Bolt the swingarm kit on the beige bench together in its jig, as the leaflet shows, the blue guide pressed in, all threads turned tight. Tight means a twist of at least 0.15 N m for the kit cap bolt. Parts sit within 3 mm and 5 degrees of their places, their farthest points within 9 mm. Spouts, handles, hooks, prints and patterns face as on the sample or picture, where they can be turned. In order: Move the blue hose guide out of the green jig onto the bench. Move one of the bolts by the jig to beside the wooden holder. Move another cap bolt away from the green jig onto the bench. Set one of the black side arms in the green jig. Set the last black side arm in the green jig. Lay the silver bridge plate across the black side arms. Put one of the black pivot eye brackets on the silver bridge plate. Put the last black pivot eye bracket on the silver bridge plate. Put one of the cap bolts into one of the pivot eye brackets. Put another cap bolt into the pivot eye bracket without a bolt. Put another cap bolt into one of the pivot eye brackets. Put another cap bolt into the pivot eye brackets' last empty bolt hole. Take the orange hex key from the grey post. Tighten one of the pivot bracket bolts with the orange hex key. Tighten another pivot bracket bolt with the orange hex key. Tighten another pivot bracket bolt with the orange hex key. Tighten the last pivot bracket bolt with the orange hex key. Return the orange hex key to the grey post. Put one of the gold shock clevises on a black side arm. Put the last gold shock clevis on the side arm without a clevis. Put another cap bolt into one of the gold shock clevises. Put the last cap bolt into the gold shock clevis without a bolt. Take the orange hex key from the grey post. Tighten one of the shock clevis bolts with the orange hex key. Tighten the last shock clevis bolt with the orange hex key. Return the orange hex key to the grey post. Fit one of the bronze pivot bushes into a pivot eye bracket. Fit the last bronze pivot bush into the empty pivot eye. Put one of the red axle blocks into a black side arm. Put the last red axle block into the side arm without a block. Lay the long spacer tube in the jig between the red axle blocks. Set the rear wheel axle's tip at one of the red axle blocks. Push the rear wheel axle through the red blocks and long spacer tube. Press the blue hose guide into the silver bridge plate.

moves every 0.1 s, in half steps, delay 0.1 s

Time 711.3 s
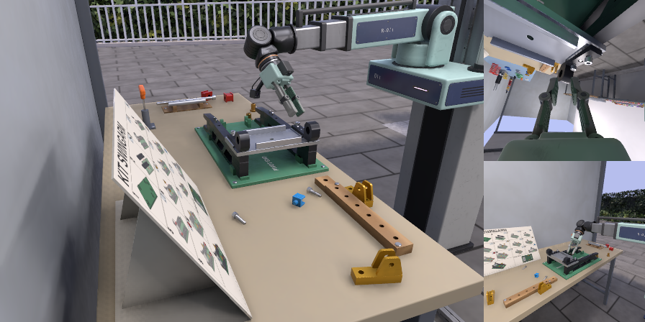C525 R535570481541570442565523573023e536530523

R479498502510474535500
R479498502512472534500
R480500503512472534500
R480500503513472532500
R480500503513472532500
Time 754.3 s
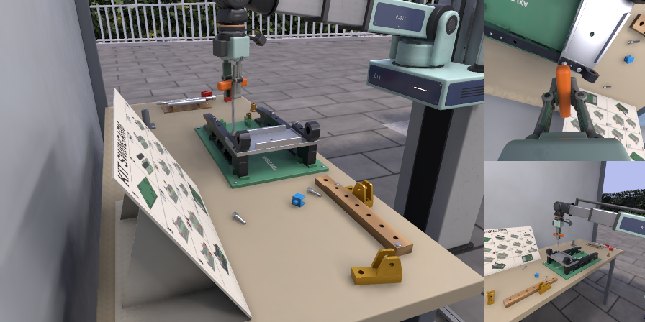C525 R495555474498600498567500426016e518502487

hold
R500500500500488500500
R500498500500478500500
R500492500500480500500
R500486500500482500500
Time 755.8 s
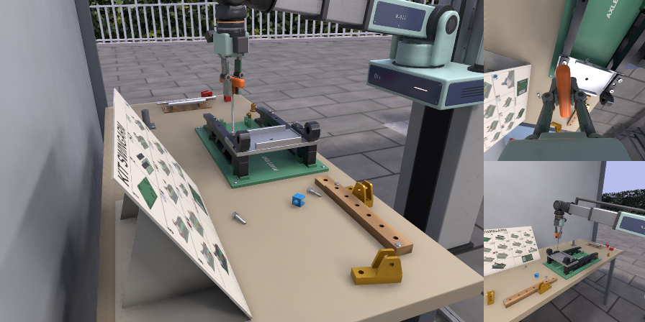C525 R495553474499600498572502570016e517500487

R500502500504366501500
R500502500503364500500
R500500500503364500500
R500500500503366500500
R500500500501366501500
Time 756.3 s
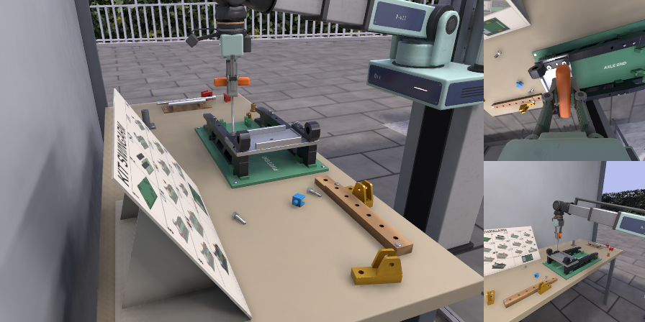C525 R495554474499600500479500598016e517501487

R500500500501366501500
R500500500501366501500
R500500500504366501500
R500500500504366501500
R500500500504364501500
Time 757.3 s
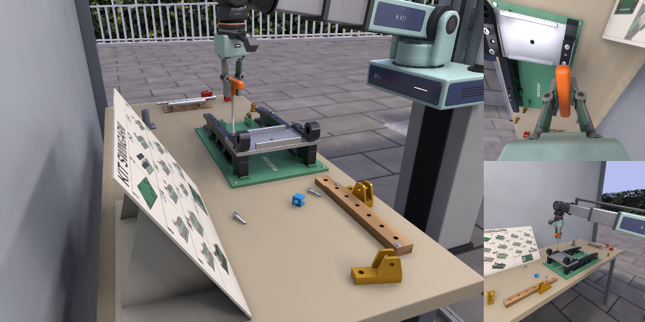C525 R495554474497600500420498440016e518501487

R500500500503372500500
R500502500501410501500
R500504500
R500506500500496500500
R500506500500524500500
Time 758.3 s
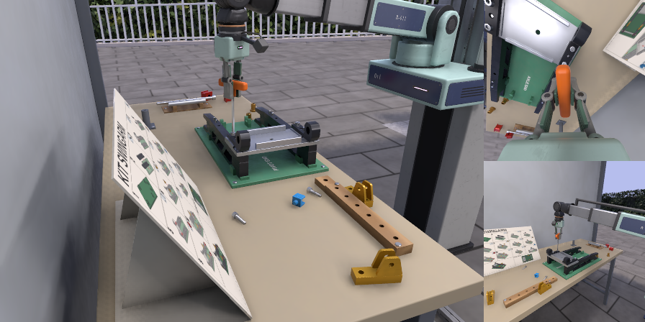C525 R495555474497600500426498432016e518502487

R500502500499634499500
R500502500497634500500
R500502500497634500500
R500502500496634499500
R500502500497634497500
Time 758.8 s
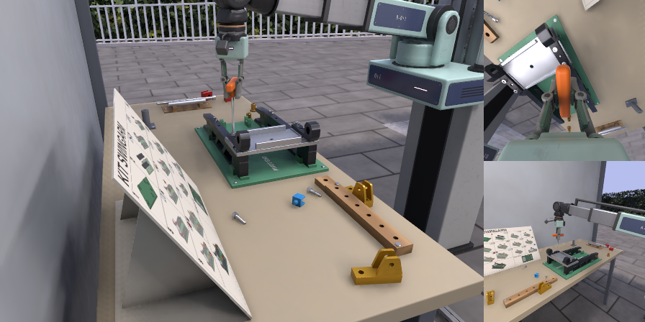C525 R495555474498600500403498525016e518502487

R500502500497636497500
R500502500499636499500
R500502500499636499500
R500502500499634499500
R500502500496634499500
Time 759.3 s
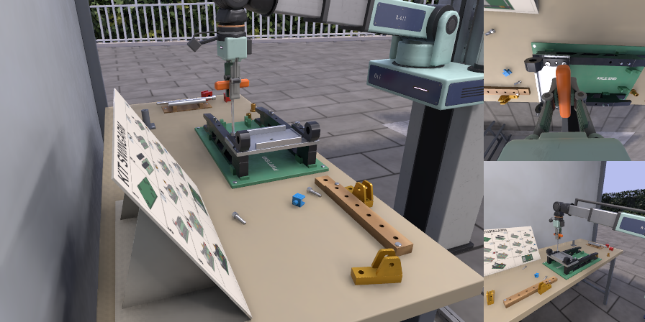C525 R495555474499600500470500596016e517502487

R500502500497634500500
R500502500497634500500
R500502500499634499500
R500502500497634497500
R500502500497636497500
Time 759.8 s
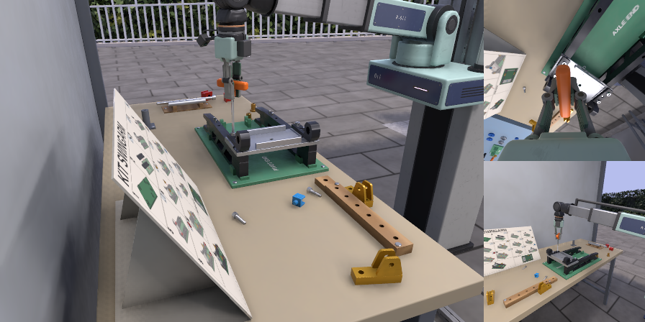C525 R495555474499600499564502576016e517502487

R500502500499636499500
R500502500499634499500
R500502500499634499500
R500502500497634500500
R500502500497636500500
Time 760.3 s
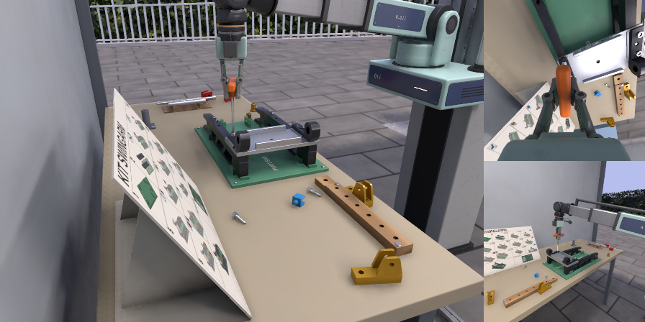C525 R495555474498600498599502486016e517502487

R500500500499628499500
R500500500499590499500
R500500500499546499500
hold
hold
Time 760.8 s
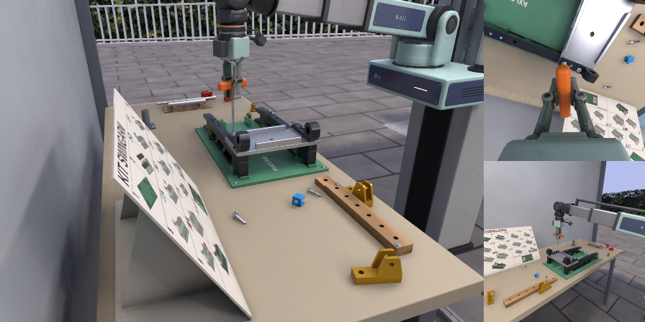C525 R495555474497600498567501426016e518502487

hold
R500500500500490500500
R500498500500480500500
R500492500500480500500
R500486500500480500500
R500486500503452500500
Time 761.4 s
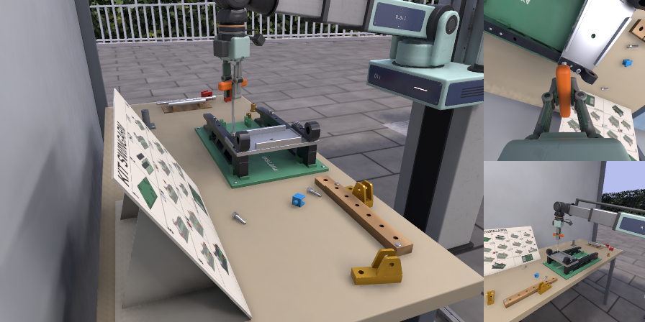C525 R495555474498600498573501431016e518502488

R500492500503412500500
R499498499503382500500
R500500500501370501500
R500500500501366501500
R500500500501366501500
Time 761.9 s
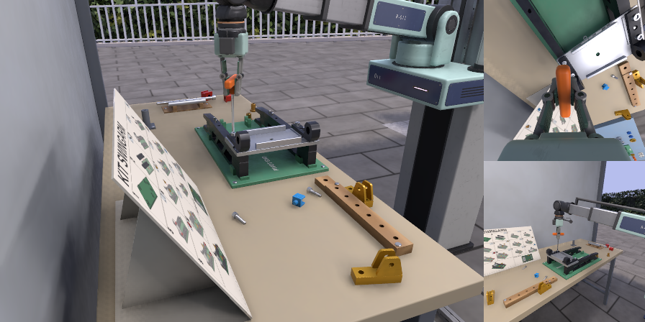C525 R495553474498600499599501487016e517500487

R500500500503366500500
R500502500503366500500
R500502500504366501500
R500500500501364501500
R500500500501364501500
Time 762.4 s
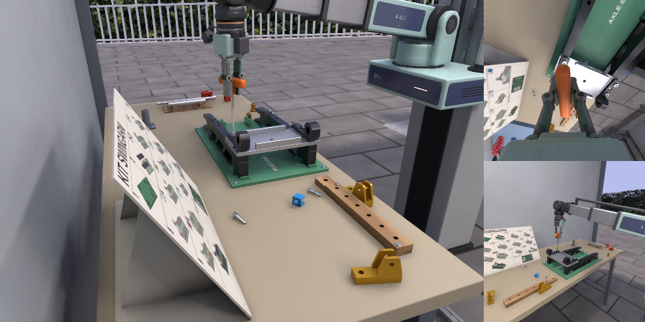C525 R495554474499600499565501576016e517501487

R500500500503366500500
R500500500504366501500
R500500500504366501500
R500500500501366501500
R500500500501366501500
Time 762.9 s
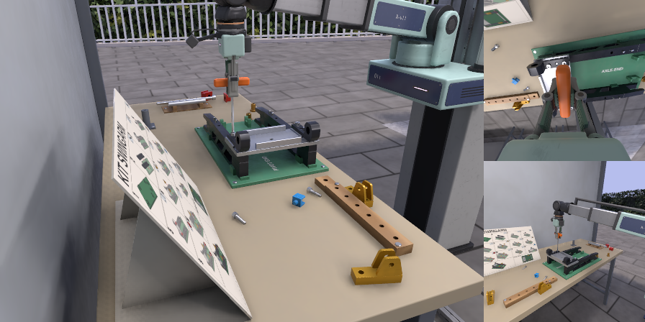C525 R495554474499600500470500595016e517501487

R500502500503366500500
R500502500504364501500
R500500500503364500500
R500500500501366501500
R501500501501366501500
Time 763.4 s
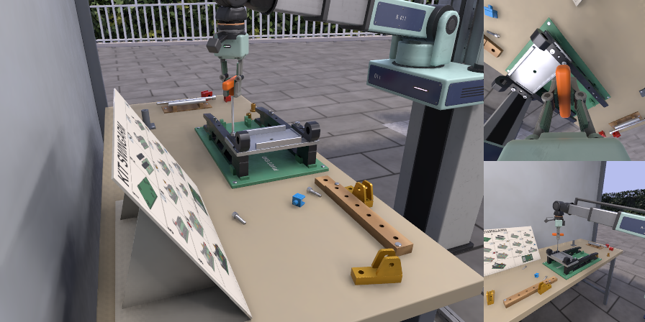C525 R495554474498600500406498535016e517501486

R500500500501366501500
R500500500504366501500
R500500500504366501500
R500500500503366503500
R500502500501372501500
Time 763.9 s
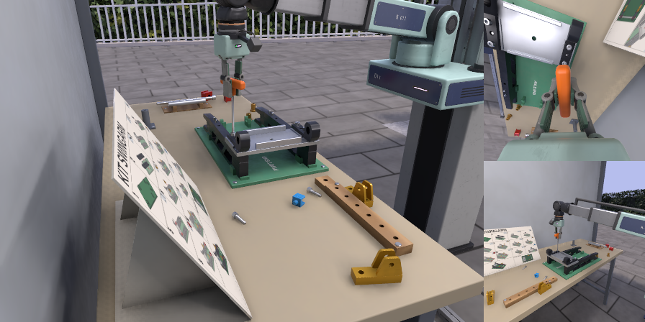C525 R495554474497600500427498432016e518501487

R500502500500410500500
R500504500
R500506500500496500500
R500506500500524500500
R500506500500560500500
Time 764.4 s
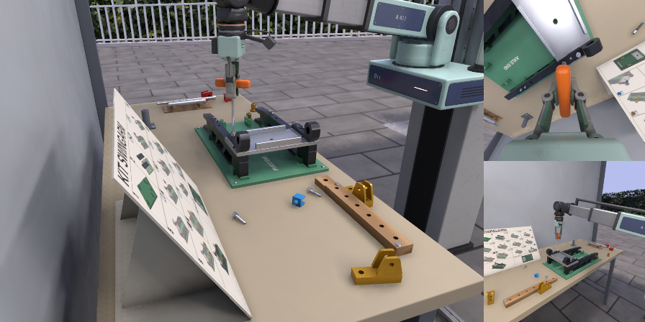C525 R495555474497600499477498403016e518502487

R500502500499594499500
R500502500499618499500
R500502500499626499500
R500502500497628500500
R500502500497628500500
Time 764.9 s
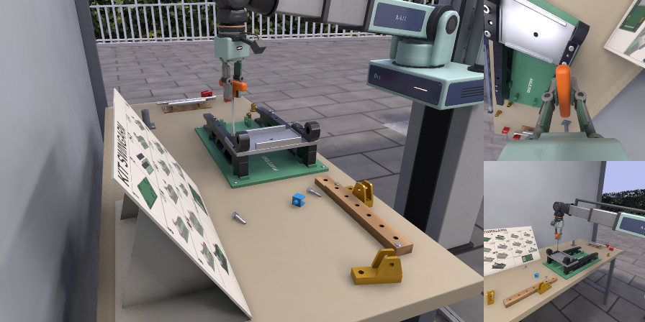C525 R495555474497600500428498430016e518502487

R500502500497628500500
R500502500497628497500
R500502500497628497500
R500500500497628497500
R500500500499628499500
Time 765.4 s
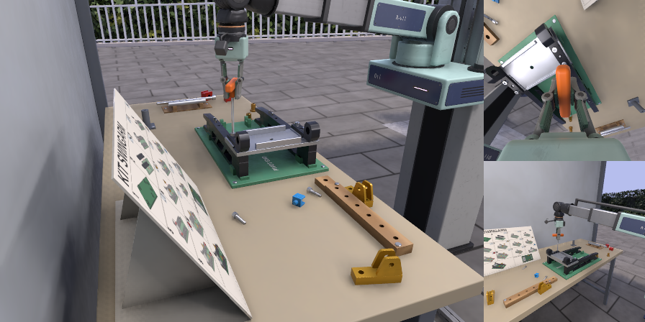C525 R495555474498600500404498527016e517502487

R501500499499630499500
R500500500497630497500
R500500500497630497500
R501500501497628497500
R503500500499628499500
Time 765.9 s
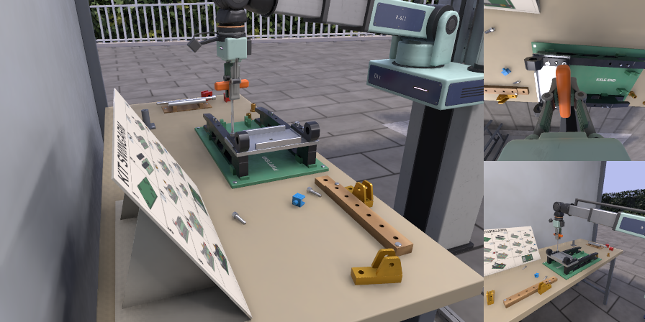C525 R495555474498600499467500595016e517502487

R503500500497628497500
R501500501497628497500
R501500501497630497500
R501500501497630497500
R503500500497630497500
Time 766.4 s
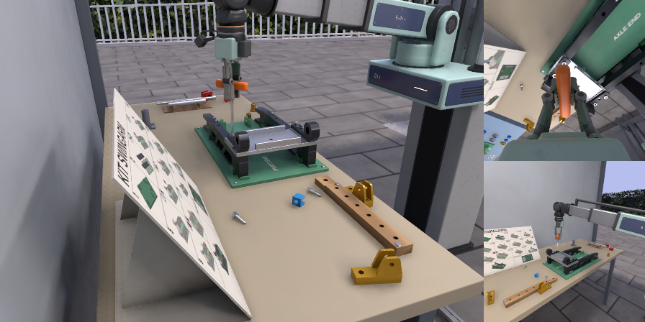C525 R495556474498600499558502581016e517502487

R503500500497622497500
R503500500500586497500
R503500500500546497500
hold
hold
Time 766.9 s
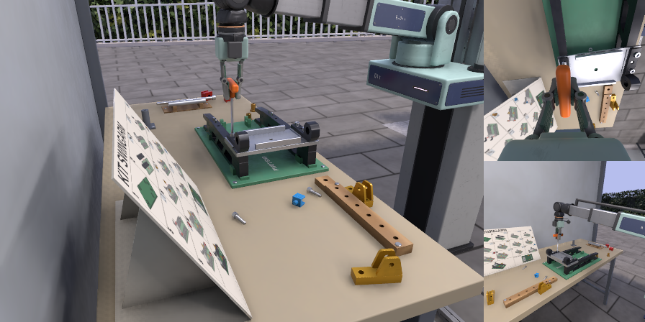C525 R494556474498600498598503520016e517502487

hold
R501500501500542497500
R501500501499576499500
R503500500499574499500
R504500501500544497500
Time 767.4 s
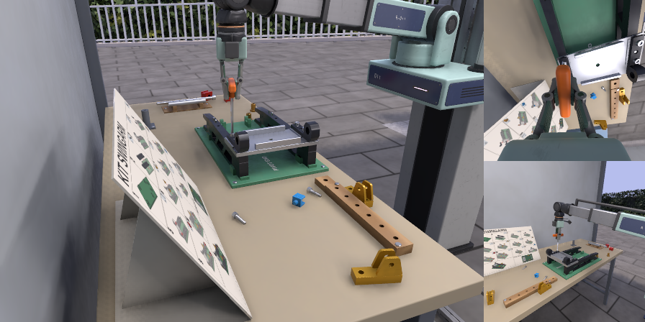C525 R494556474498600498600502499016e517502487

hold
R501500501500504497500
hold
R503500500500506497500
R503500500500542497500
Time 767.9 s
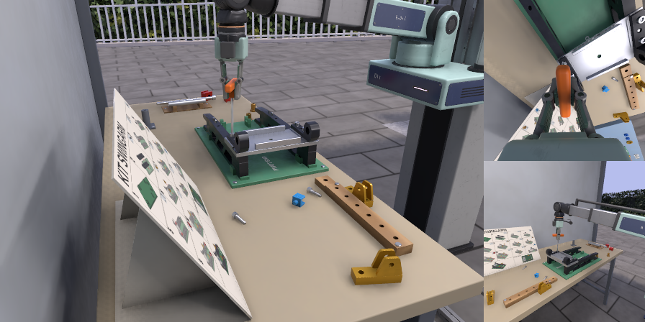C525 R494556474497600498598502481016e517502487

R503500500499576499500
R504500501499572499500
R503500503499546499500
R503500500
hold
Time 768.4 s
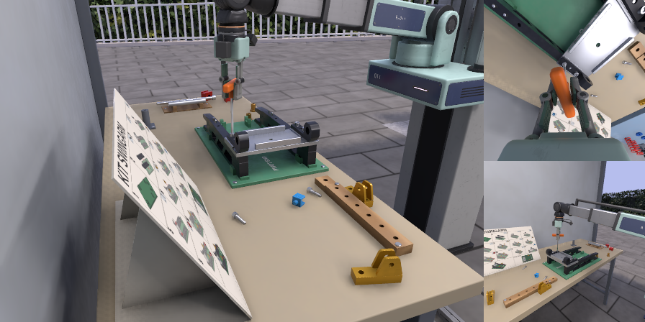C525 R494556474497600499587502451021e518502487

hold
R503500500500488500500
R503500500500470500500
R503500500501456499500
R503500500501456499500
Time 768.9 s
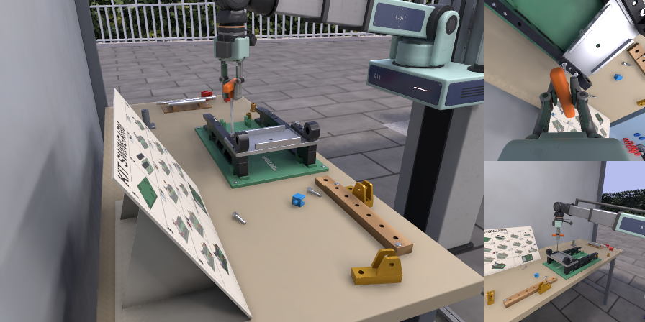C525 R494556474497600499589502455020e518502487

R501500499500470500500
hold
hold
hold
R501500499499498499500
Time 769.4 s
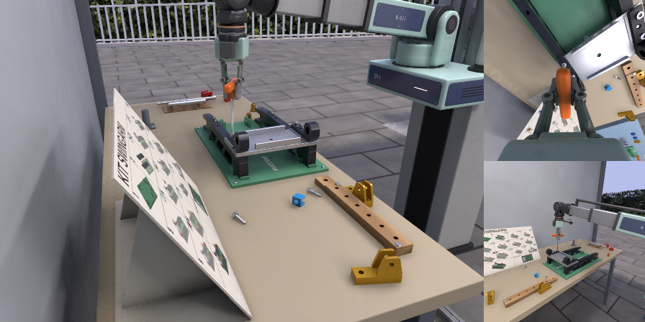C525 R495556474497600499597502474016e518502487

R501500499499494499500
hold
R501498499499494499500
R501494499499494499500
R501490499499494499500
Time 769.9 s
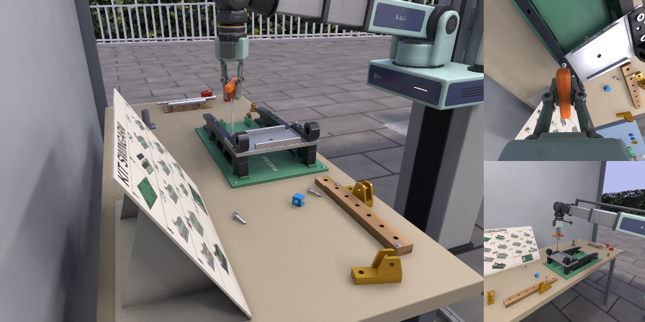C525 R495556474497600499597503477016e518502487

R501484499499494499500
R500480497499492499500
R499480496499490499500
R500482492499486499500
R504484482500480497500
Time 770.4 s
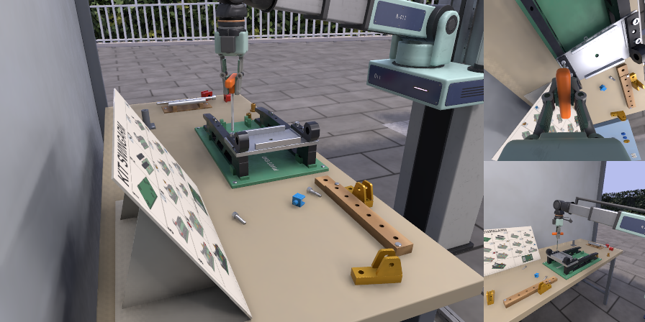C525 R495552474498600498598502483016e517500487

R507488476501472499500
R508492469501466499500
R507496467500464500500
R507498467499464499500
R507500470499468499500
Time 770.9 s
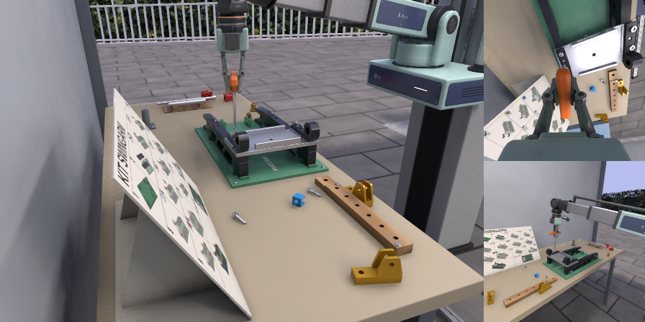C525 R496550468500600498600500505016e517498482

R505504477499476499500
R504506484499476499500
R500506492500446500500
R499502496500408500500
R497500497500378500500
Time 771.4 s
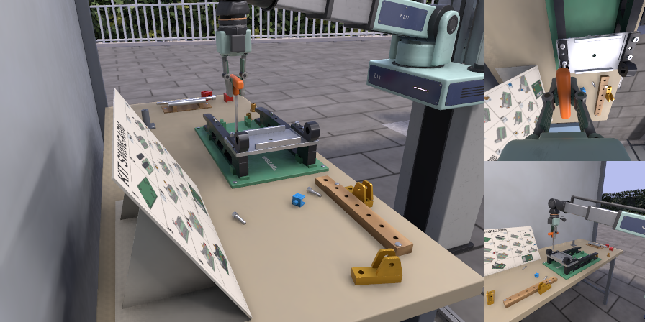C525 R497551464501600498594500533016e517498479

R497500497500368500500
R496500496500366500500
R497500494500364500500
R499500496500364500500
R500500497500364500500
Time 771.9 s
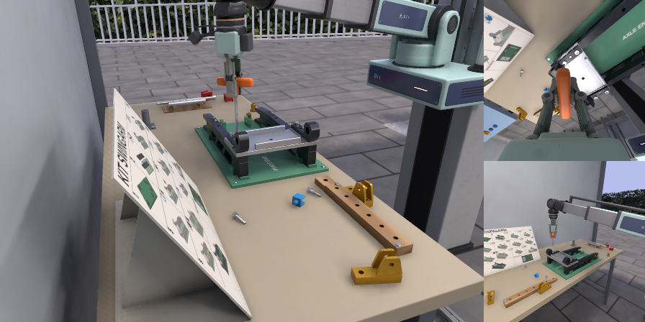C525 R496551463502600499524500597016e516498477

R501500496500364500500
R501498496500364500500
R503498494500364500500
R504500496500364500500
R506500497500364500500
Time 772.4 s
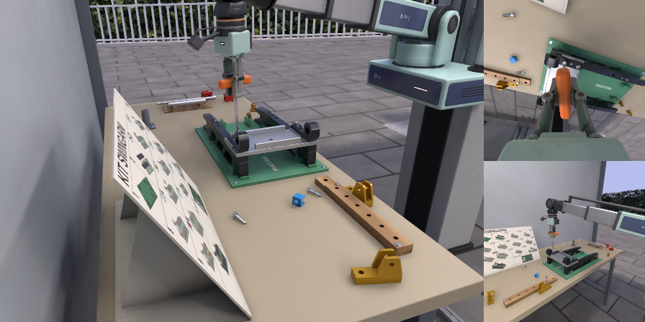C525 R496551462502600502430500572016e516498475

R504500499500364500500
R504500499500366500500
R504500501499366501500
R504500501499364501500
R506498503500364500500
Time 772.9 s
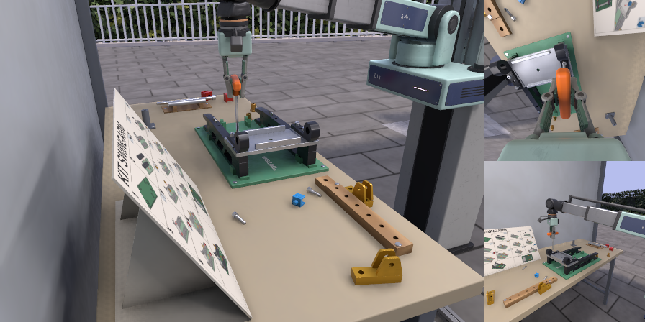C525 R497551462500600502402500479016e518498474

R503498503500364500500
R503500503500364500500
R501500504500364500500
R501500504500364500500
R501498504500364500500
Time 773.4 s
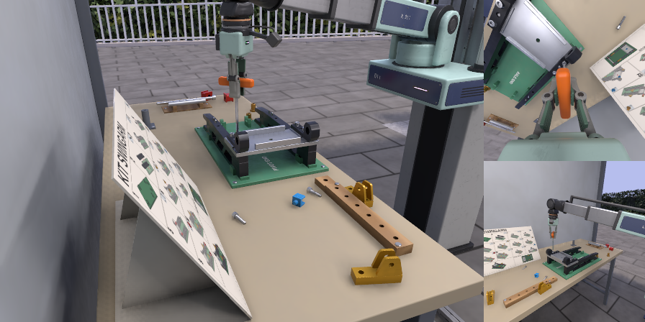C525 R498551463498600501467500406016e520498476

R500498506500372500500
R500500503500410500500
R500500503500452500500
R500500500
hold
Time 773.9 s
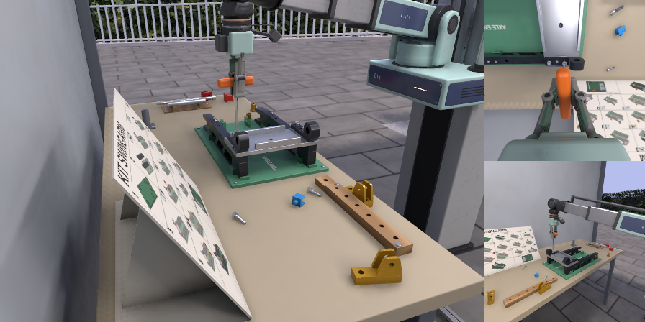C525 R498551463498600499536500407016e520498477

hold
R501508499
R501516499500502500500
R501518499500512500500
R500512500500528500500
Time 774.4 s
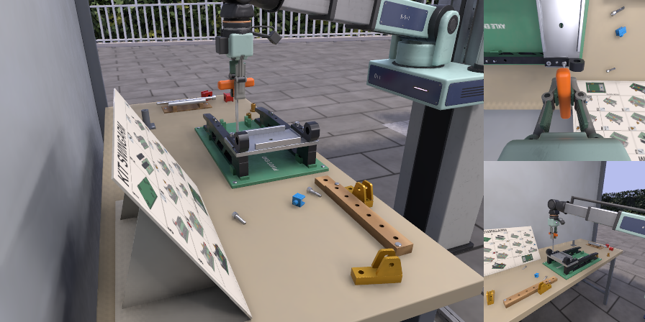C525 R498553463498600499536500407016e520499477

R500504497500562500500
R500502497500596500500
R501500496500618500500
R499502496500626500500
R499502496500630500500
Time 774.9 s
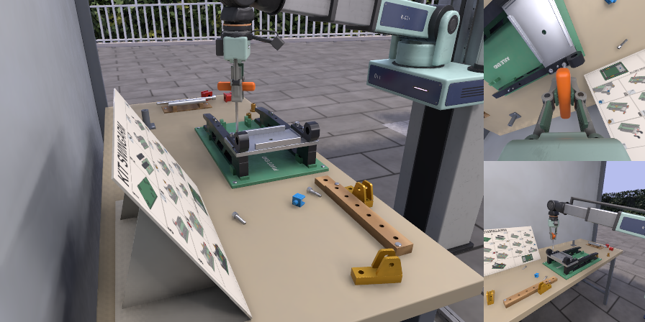C525 R498554463498600500478500402016e520501476

R497502497499630499500
R497502497500630500500
R497502497500626500500
R497504497500598500500
R499506499499566499500
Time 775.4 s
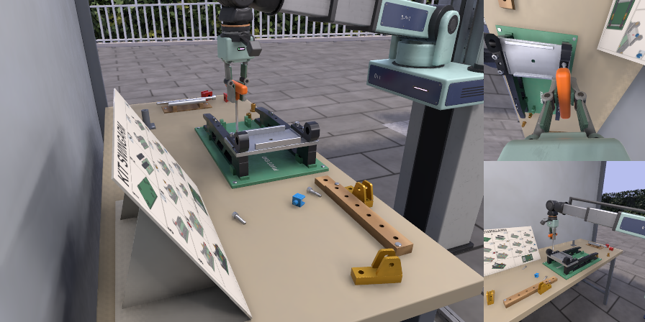C525 R498554462499600502408499462016e519501475

R500506500499532499500
hold
R500502500
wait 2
R497502500
R497502500500508500500
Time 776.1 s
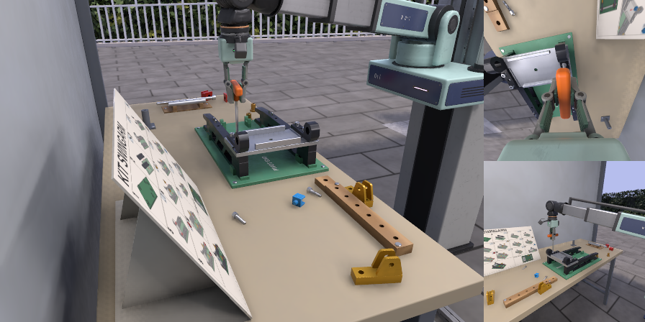C525 R497554462499600502402500482016e518501475

R497502500500546500500
R497502500500590500500
R497502500500622500500
R496502501500634500500
R496502501500636500500
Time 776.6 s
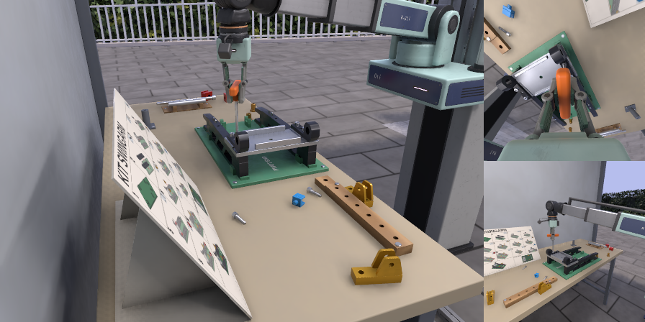C525 R497555462500600502403500523016e517501474

R496502504500636500500
R496502504500638500500
R499502504500638500500
R499502504500638500500
R499502504500636500500
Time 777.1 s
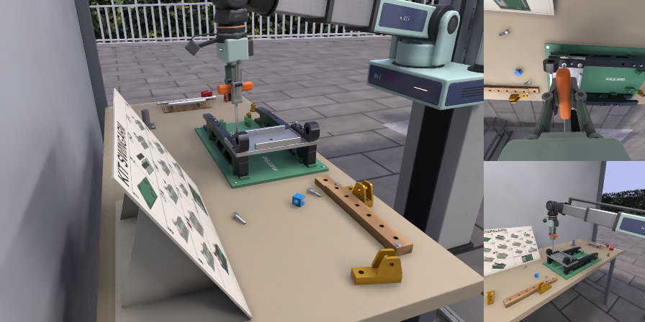C525 R496555463502600501469500595016e516501476

R501502504500638500500
R501502504500638500500
R503502503500638500500
R503502503499636499500
R503502503499638499500
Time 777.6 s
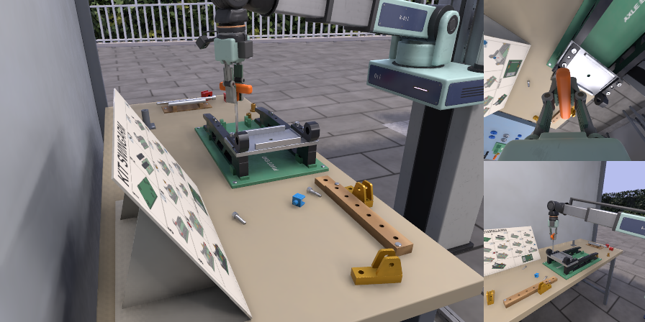C525 R497555464502600499565500576016e516501477

R504502501499638499500
R506502500500638500500
R504502499500636500500
R504502499500636500500
R504502499500630500500
